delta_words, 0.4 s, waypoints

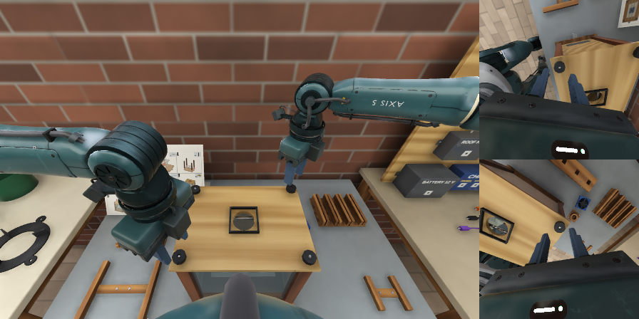R 138 341 345, 0 100 0, 70 0 71, 38. L -120 341 165, 0 100 0, 40 0 92, 38. Base. Head 0 40. Camera 709, 0 64 77, 100 0 0

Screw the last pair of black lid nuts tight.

R right 1 down 13 tipaway 0 L down 14 away 1 tipaway 0 B500500500 E500500
